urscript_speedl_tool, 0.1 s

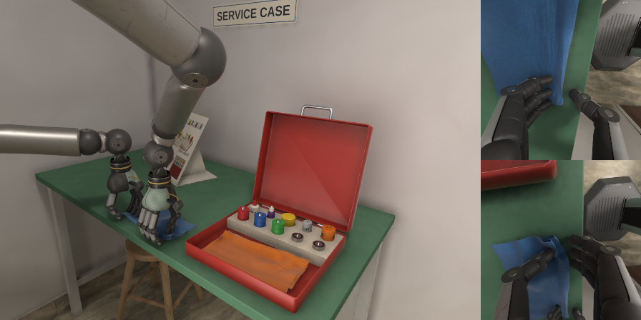R -209 463 730, -2 100 -3, -64 -3 -77, 26, tips 0 -22 144, 23 21 146, 0 22 146, -23 22 146. L -348 463 844, 1 100 2, -64 2 -76, 26, tips 0 22 145, 23 -21 146, 0 -21 146, -23 -21 146. Base. Camera 481, 1 31 95, 100 -2 0

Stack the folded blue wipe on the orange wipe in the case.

speedl(in_tool([0.000, -0.008, 0.000, 0.00, 0.00, 0.00]), a=5) # right
rq_move(214) # right
set_thumb([0.000, 0.000, 0.000]) # right
set_index([0.000, 0.000, 0.000]) # right
set_middle([0.000, -0.014, 0.000]) # right
set_ring([0.000, -0.014, 0.000]) # right
speedl(in_tool([0.000, -0.014, 0.001, 0.00, 0.00, 0.00]), a=5) # left
rq_move(207) # left
set_thumb([0.000, 0.016, 0.011]) # left
set_index([0.000, 0.000, 0.000]) # left
set_middle([0.000, 0.000, 0.000]) # left
set_ring([0.000, 0.000, 0.000]) # left
set_base([0.000, 0.000, 0.00])
